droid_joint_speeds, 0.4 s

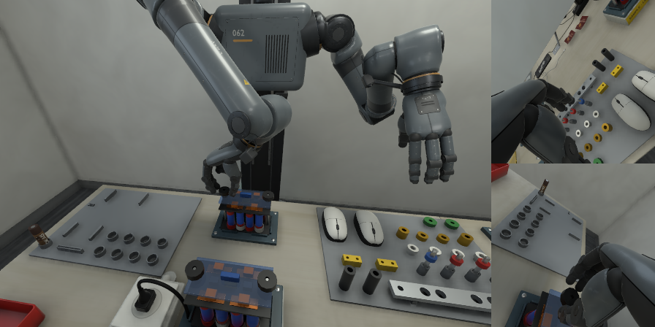R joints 109 23 -126 80 -62 83 -13, 469 -70 859, -1 0 -100, -30 -95 0, 32, tips 17 23 124, 26 71 125, 6 71 125, -13 40 67. L joints -2 38 2 139 26 -103 10, 438 346 946, -13 27 -96, -98 11 16, 96, tips 17 13 122, 29 -106 123, 6 -107 125, -18 -107 121. Torso joints 634. Base. Camera 885 38 1190, -85 -10 -52, -11 99 -2

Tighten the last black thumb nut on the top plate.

[0.01, -0.01, 0.00, 0.00, -0.01, 0.01, 0.01, 0.77, 0.001, 0.013, 0.000, -0.003, -0.016, 0.000, 0.000, -0.015, 0.000, 0.000, 0.000, 0.000, 0.00, 0.00, 0.00, 0.00, 0.00, 0.00, 0.00, 0.00, 0.000, 0.000, 0.000, 0.000, 0.000, 0.000, 0.000, 0.000, 0.000, 0.000, 0.000, 0.000, 0.000, 0.000, 0.000, 0.000]
